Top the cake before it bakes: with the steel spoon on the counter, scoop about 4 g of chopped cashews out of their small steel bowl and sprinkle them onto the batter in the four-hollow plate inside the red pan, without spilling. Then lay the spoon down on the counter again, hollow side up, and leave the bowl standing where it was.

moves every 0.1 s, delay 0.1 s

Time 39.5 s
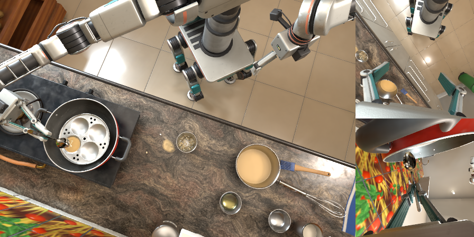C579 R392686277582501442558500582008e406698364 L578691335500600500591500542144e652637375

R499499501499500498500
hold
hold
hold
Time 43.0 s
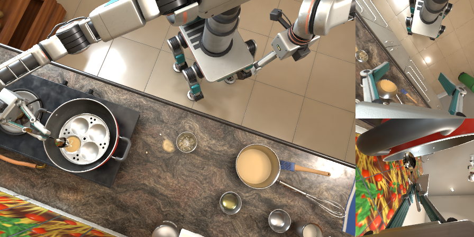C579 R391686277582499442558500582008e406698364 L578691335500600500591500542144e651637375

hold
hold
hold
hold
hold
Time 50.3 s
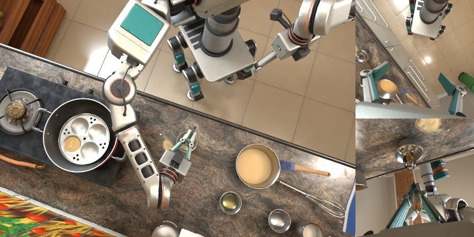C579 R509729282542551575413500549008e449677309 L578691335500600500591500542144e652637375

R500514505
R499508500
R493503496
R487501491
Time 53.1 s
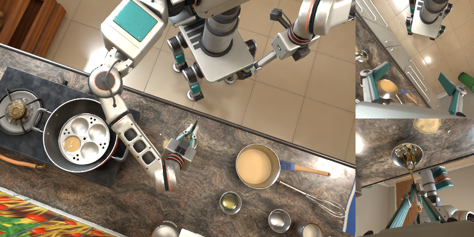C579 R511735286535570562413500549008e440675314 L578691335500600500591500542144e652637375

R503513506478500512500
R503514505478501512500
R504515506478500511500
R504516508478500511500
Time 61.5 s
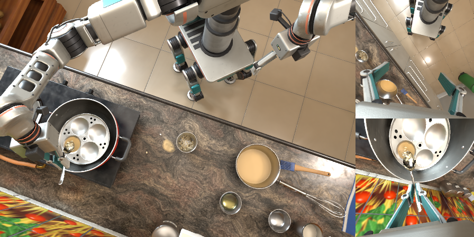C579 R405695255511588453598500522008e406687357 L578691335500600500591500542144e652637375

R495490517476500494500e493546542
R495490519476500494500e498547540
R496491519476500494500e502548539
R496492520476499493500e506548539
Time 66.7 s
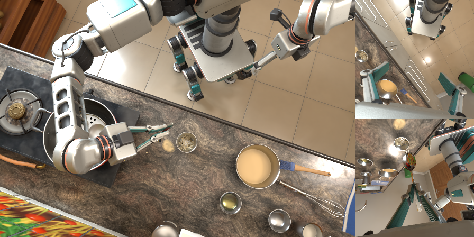C579 R488688278573558535457500590008e420673332 L578691335500600500591500542144e651637375

R532543506501476498500
R530545505501476498500
R529546505502477498500
R529547504502477497500
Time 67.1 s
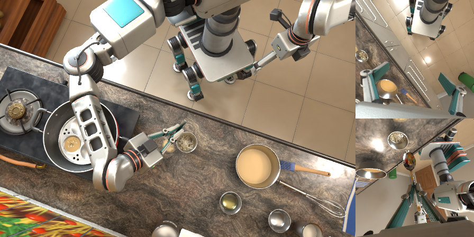C579 R498703280562556555433500574008e431673321 L578691335500600500591500542144e651637375

R527547503503478497500
R524542502503480498500
R519535500503484498500
R513523500502489499500
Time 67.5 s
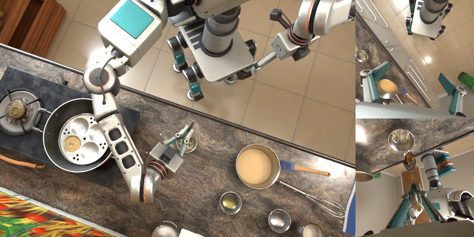C579 R507717281548552571417500556008e446676311 L578691335500600500591500542144e651637375

R507514500
R503506500500497500500
hold
hold
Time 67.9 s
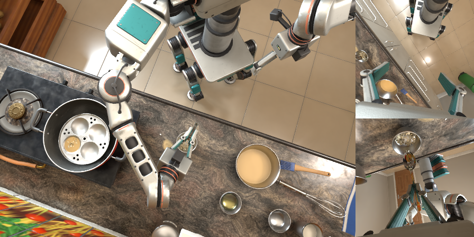C579 R510722281543550575413500549008e450677308 L578691335500600500591500542144e651637375

hold
hold
hold
hold
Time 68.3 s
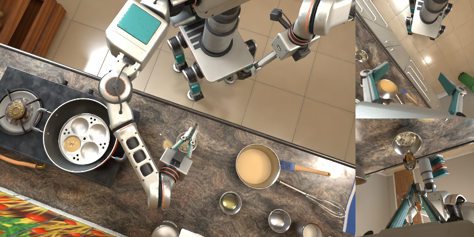C579 R510722281542550576413500549008e450677308 L578691335500600500591500542144e652637375

R501513503
R502525505
R502532505
R502528503
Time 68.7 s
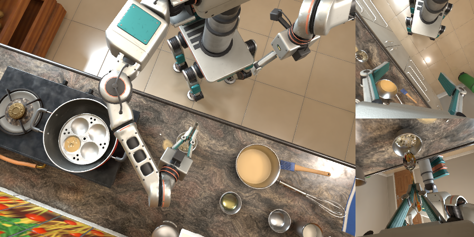C579 R510727282542550576413500549008e450680309 L578691335500600500591500542144e652637375

R503518505
R505509507
R504503497
R500501484
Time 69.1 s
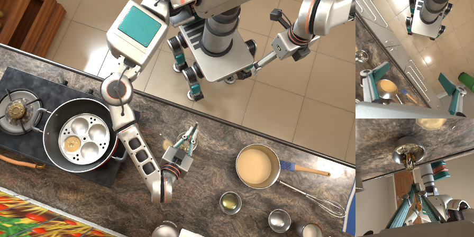C579 R511733283542550576413500549008e450682309 L578691335500600500591500542144e651637375

R494500478
R489500481
R490499488499500500500
R494498495
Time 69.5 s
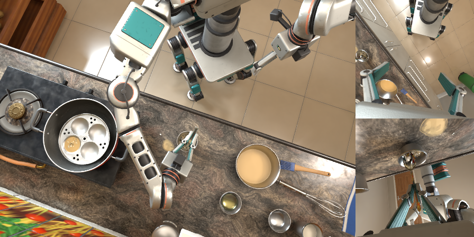C579 R509733277542550576413500549008e456681306 L578691335500600500591500542144e651637375

R499491501
R502484507
R502485517
R501493526
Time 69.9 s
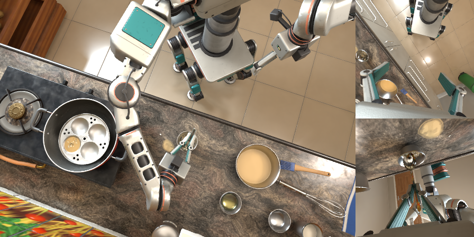C579 R509730278542551575413500549008e453680307 L578691335500600500591500542144e651637375

R500507523
R500515513
R500514504
R499508500
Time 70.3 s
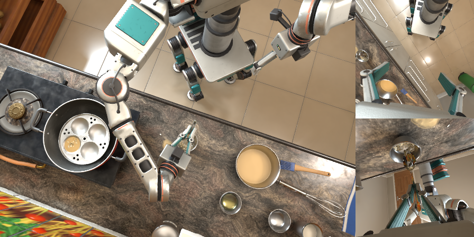C579 R509732284542551575413500549008e447682310 L578691335500600500591500542144e652637375

R492502496
R486501492
R487500486
R492500482
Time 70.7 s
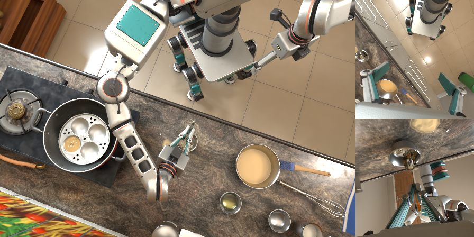C579 R506733283543551575413500549008e448682310 L578691335500600500591500542144e651637375

R497500485
R499498492
R501491500
R503484505
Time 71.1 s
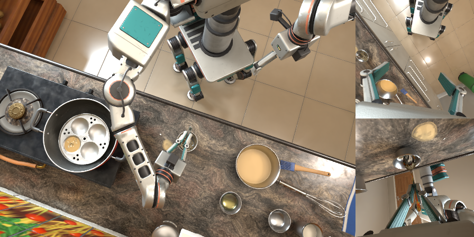C579 R505733278542550575413500549008e452681308 L578691335500600500591500542144e651637375

R511486513
R517493518e487499506
R516500516
hold
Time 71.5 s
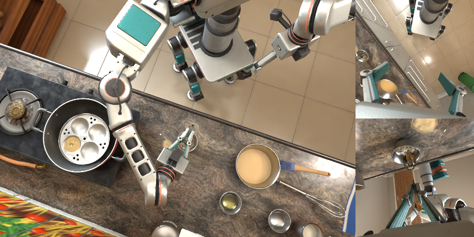C579 R508729283542551575413500549008e448680310 L578691335500600500591500542144e651637375

R504500503
hold
hold
hold
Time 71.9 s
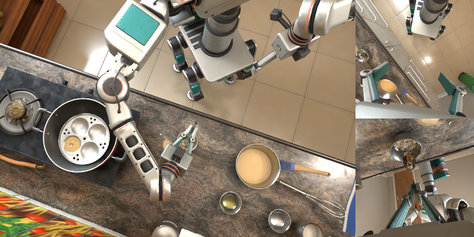C579 R510729284542551575413500549008e448680310 L578691335500600500591500542144e651637375

R500507500
R500513500
R500514500
R500509500499500500500
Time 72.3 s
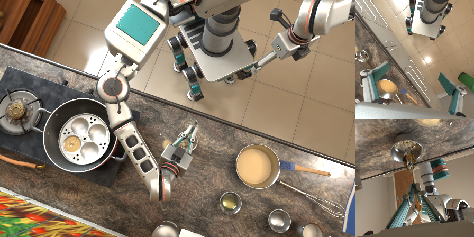C579 R510732284542551575413500549008e448682310 L578691335500600500591500542144e651637375

R501505503493500504500
R503504506486500508500
R504506508480500511500
R504508508478500511500
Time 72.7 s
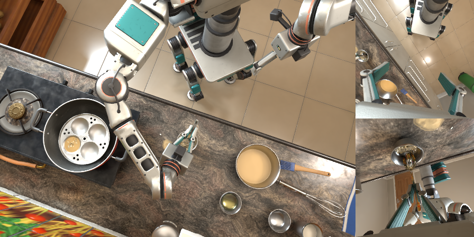C579 R511734285539559570413500549008e443680312 L578691335500600500591500542144e651637375

R504509507478501511500
R504510506478501511500
R504512506478501511500
R504513505478500511500
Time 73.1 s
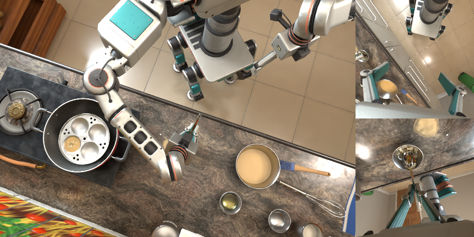C579 R512737288530580553413500549008e437678317 L578691335500600500591500542144e652637375

R503515506478500512500
R504516508478500512500
R505516509478500512500
R506516510478500511500
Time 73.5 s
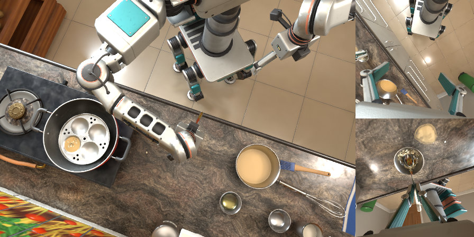C579 R513742290517594531413500549008e433677319 L578691335500600500591500542144e651637375

R505514508478500511500
R504513506479500511500
R503511505479500512500
R503510505479500512500
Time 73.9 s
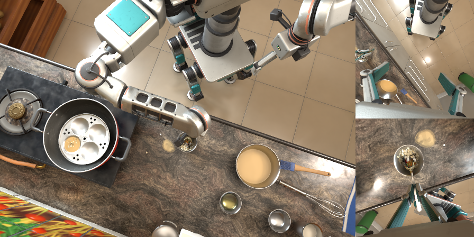C579 R515747292504600506413500549008e434677319 L578691335500600500591500542144e651637375

R504508507478500511500e516493489
R504507509478500511500
R505505509478500511500
R504504508478500512500
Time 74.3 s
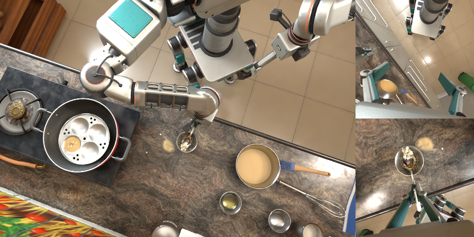C579 R516750295490598482413500549008e440675314 L578691335500600500591500542144e651637375

R503502505478500512500
R502499503480500511500e542484480
R502494503490500505500e525482490
R503490504502500499500
